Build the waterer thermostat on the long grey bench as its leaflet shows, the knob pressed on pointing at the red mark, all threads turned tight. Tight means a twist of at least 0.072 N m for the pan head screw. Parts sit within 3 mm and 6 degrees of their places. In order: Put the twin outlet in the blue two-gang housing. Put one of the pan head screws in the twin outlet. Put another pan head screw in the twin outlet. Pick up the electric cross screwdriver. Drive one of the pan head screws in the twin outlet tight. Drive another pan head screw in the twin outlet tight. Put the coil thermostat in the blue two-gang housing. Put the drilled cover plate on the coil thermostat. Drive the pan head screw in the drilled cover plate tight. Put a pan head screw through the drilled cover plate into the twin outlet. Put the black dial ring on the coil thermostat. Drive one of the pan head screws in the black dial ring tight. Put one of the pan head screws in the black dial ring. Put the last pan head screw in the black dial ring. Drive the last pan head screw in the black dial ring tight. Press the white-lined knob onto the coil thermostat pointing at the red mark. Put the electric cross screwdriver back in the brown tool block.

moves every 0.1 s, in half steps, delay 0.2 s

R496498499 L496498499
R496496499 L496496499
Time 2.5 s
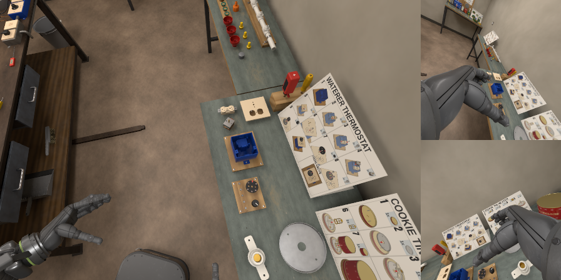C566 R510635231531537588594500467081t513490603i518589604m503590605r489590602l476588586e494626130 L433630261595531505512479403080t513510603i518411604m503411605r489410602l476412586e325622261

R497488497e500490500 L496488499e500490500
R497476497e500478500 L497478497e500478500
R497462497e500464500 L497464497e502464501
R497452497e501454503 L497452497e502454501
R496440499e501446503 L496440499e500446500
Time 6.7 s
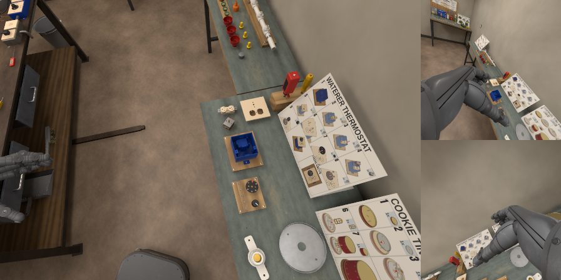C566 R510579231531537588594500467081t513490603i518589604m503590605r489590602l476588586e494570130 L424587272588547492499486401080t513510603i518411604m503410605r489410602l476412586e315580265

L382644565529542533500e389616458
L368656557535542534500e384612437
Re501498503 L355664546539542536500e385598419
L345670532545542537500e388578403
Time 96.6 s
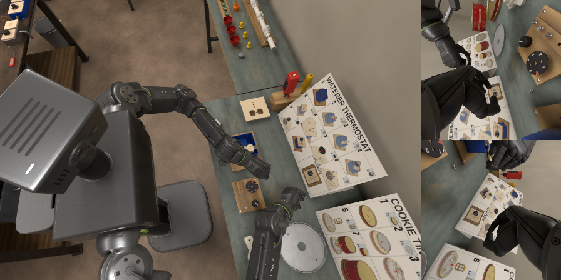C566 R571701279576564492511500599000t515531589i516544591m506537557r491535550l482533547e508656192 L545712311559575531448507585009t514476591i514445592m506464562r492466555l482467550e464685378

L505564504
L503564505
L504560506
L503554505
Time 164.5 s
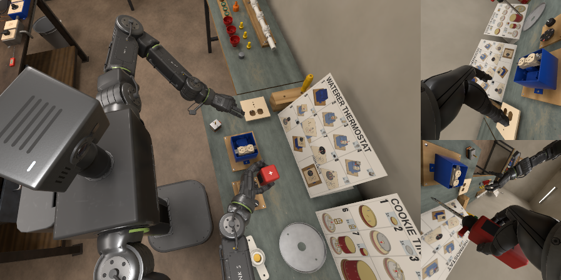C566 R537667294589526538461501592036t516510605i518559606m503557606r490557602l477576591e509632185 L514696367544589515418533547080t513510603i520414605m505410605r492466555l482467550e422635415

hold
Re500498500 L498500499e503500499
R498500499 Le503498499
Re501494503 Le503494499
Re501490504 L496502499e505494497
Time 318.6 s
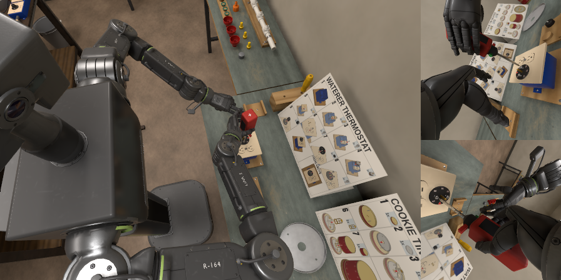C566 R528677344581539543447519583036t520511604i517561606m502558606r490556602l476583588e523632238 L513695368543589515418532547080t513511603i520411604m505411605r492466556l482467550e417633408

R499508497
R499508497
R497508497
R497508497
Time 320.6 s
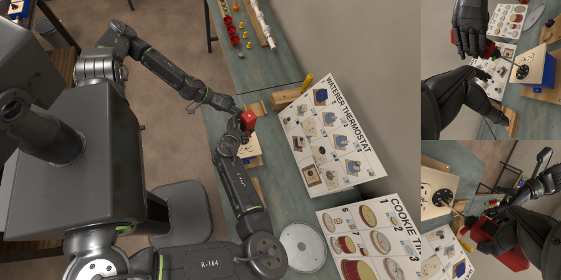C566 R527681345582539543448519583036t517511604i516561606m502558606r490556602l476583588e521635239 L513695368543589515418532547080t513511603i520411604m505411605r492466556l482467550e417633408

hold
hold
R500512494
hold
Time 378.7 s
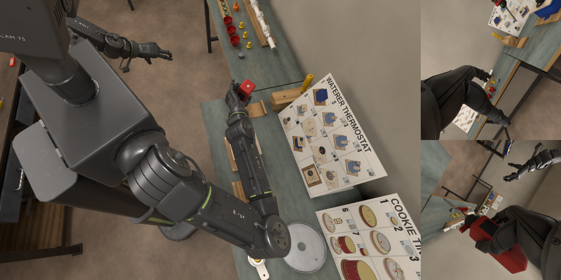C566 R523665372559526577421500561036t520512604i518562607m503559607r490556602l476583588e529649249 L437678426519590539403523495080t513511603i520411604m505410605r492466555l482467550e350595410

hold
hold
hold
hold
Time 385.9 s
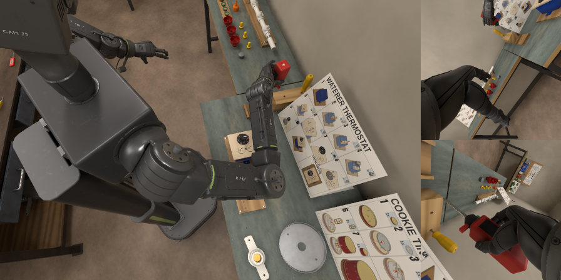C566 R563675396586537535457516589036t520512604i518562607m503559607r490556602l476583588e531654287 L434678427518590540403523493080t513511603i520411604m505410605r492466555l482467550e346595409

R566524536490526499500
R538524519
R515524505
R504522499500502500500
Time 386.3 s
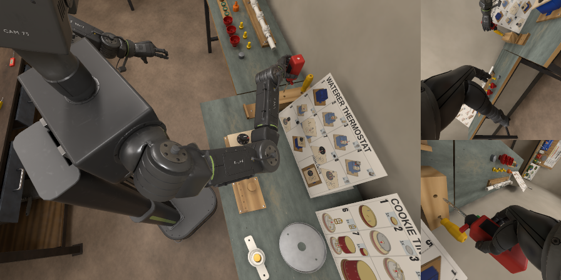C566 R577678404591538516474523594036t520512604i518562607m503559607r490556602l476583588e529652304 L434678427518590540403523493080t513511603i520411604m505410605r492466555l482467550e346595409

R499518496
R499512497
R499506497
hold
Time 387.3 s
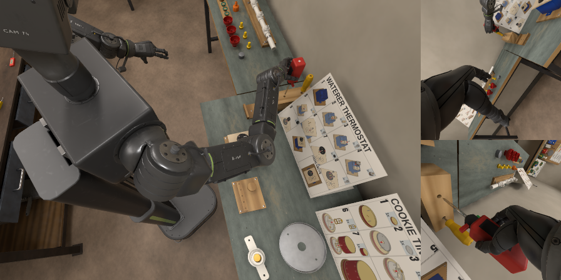C566 R581684405592538512478524594036t520512604i518562607m503559607r490556602l476583588e527652307 L434678427518590540403523493080t513511603i520411604m505410605r492466555l482467550e346595409

R500496494
hold
hold
hold
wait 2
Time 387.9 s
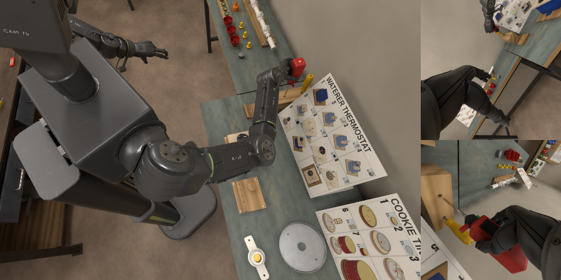C566 R581684405592538512478524594036t520512604i518562607m503559607r490556602l476583588e527652307 L434678427518590540403523493080t513511603i520411604m505410605r492466555l482467550e346595409

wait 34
R501504498
R503510499499500502500
R503514499
R501512496
R499512496
R499510496
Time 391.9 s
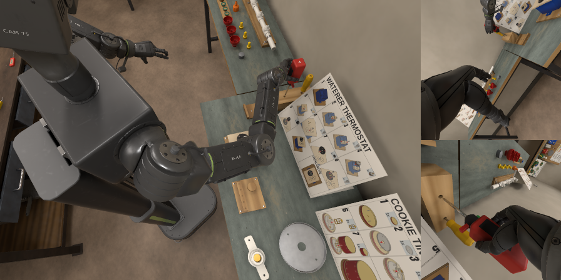C566 R581685405591539512478524594036t520512604i518562607m503559607r490556602l476583588e527652308 L434678427518590540403523493080t513511603i520411604m505410605r492466555l482467550e346595409

R499508496
R499506496
hold
hold
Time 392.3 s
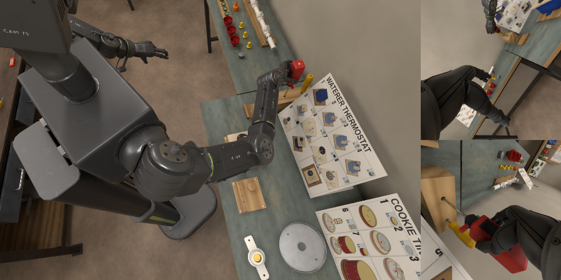C566 R581688405591539512478524594036t520512604i518562607m503559607r490556602l476583588e526653308 L434678427518590540403523493080t513511603i520411604m505410605r492466555l482467550e346595409

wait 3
R499496497
R499498497
R499502497
R499508497
R499516496
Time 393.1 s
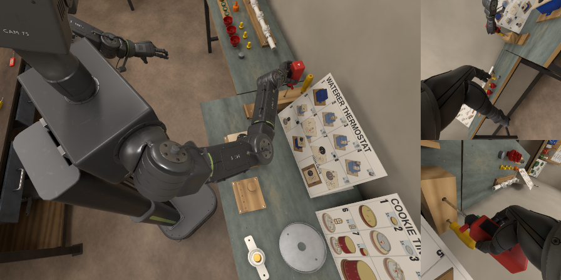C566 R581688405591539512478524594036t520512604i518562607m503559607r490556602l476583588e526653308 L434678427518590540403523493080t513511603i520411604m505410605r492466555l482467550e346595409

R497528495
R497540495
R497554495
R501552498
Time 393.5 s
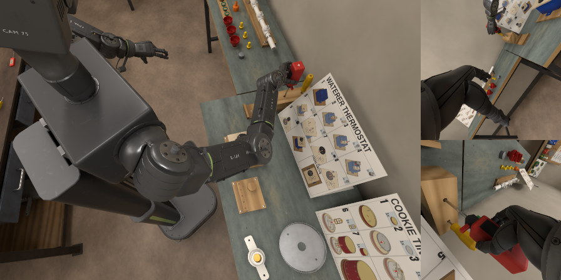C566 R581690405591539512478524594036t520512604i518562607m503559607r490556602l476583588e525653309 L434678427518590540403523493080t513511603i520411604m505410605r492466555l482467550e346595409

R499544497
R497532497
R497520495
R497514497
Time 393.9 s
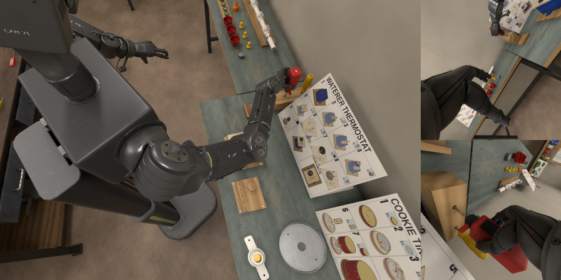C566 R582699405591539511478524594036t520512604i518562607m503559607r490556602l476583588e522655311 L434678427518590540403523493080t513511603i520411604m505410605r492466555l482467550e346595409

R499510496
R499506497
R499504496
hold
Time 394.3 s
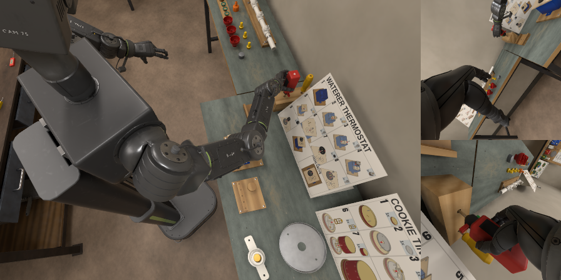C566 R581702405591539512478524594036t520512604i518562607m503559607r490556602l476583588e521656313 L434678427518590540403523493080t513511603i520411604m505410605r492466555l482467550e346595409

hold
hold
hold
hold
hold
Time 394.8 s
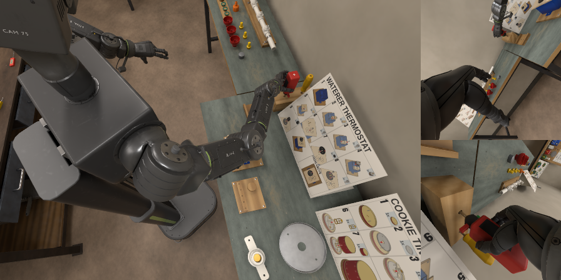C566 R581703405591539512478524594037t520512604i518563607m503560608r490556602l476583588e520656313 L434678427518590540403523493080t513511603i520411604m505410605r492466555l482467550e346595409

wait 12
R499498497t498514498i500494499m500495499r500498499
Rt500501500i500499500m500499500r500499500
Rt500499500i500501500m500501500r500501500l500501500
Rt500499500i500502500m500502500r500502500l501500500
Rt499499500i500502500m500503500r500503500l500501500
Rt500498500i500503500m500503500r500503500l500503498
Rt497493500i500508499m500509499r500511500l500504498
Rt495489500i500511499m500514498r500516500l500505497
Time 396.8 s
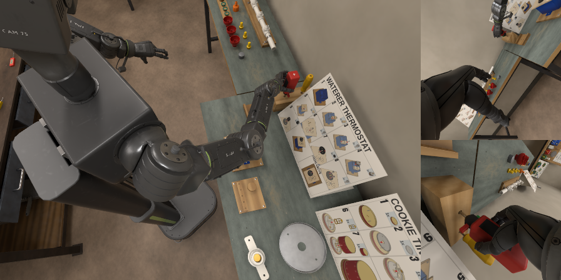C566 R581703405591539512478524594042t520510604i518565607m503562608r490558602l476584588e520656313 L434678427518590540403523493080t513511603i520411604m505410605r492466555l482467550e346595409

Rt494486500i500514499m500517498r500519500
Rt495492500i500509499m500511498
Rt497498500l501500500
Rt498503500l500499501
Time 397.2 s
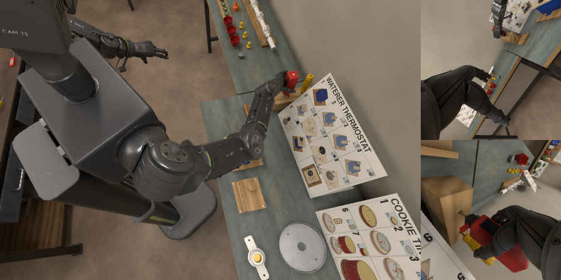C566 R581703405591539511478524594063t516500605i518576606m503575606r490573602l476588586e520656313 L434678427518590540403523493080t513511603i520411604m505410605r492466555l482467550e346595409

R495496496l500498501
R483490495l500497502
R465480491l500497502
R445470489l500497502
R431462486l500497502
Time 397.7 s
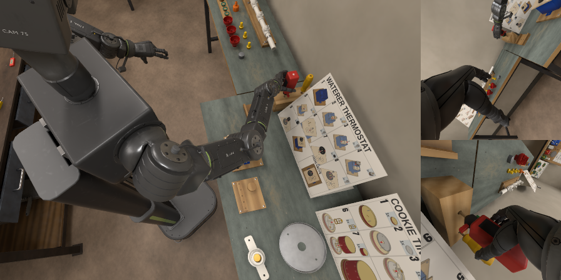C566 R580703405591539511478524594069t513499605i518580605m503580605r490580602l476586587e520656312 L434678427518590540403523493080t513511603i520411604m505410605r492466555l482467550e346595409

R423458486l500497501
R414450485
R400440485
R388432483
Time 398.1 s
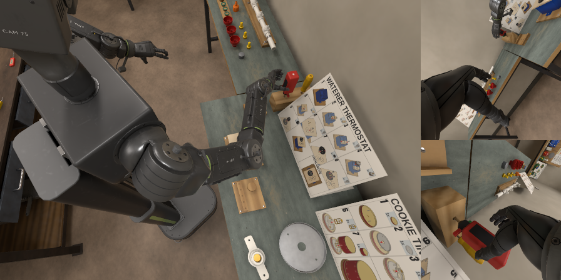C566 R571698404591539512477524594069t513499605i518580605m503580605r490580602l476582589e520660306 L434678427518590540403523493080t513511603i520411604m505410605r492466555l482467550e346595409

R382426481
R392430482
R416444486
R444462491
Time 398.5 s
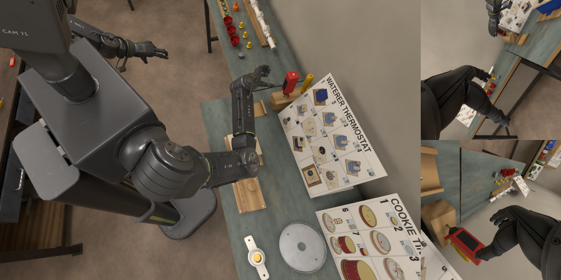C566 R554688402591539512477524594069t513499605i518580605m503580605r490580602l476581589e517664301 L434678427518590540403523493080t513511603i520411604m505410605r492466555l482467550e346595409

R470480495
R487490496
hold
hold
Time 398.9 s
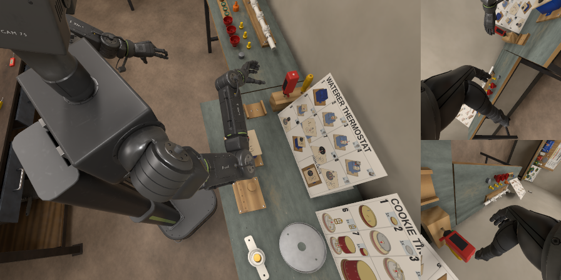C566 R543681400591539512477524594069t513499605i518580605m503580605r490580602l476581589e515666301 L434678427518590540403523493080t513511603i520411604m505410605r492466555l482467550e346596409

hold
hold
hold
hold
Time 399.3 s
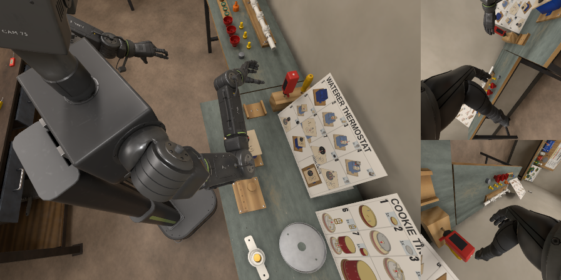C566 R542680400591539512478524594069t513499605i518580605m503580605r490580602l476581589e514666301 L434678427518590540403523493080t513511603i520411604m505410605r492466555l482467550e346595409

hold
hold
hold
hold
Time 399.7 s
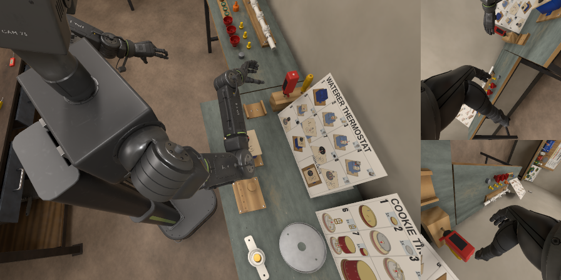C566 R542680400591539511478524594069t513499605i518580605m503580605r490580602l476581589e514666301 L434678427518590540403523493080t513511603i520411604m505410605r492466555l482467550e346595409

hold
hold
hold
hold
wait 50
done
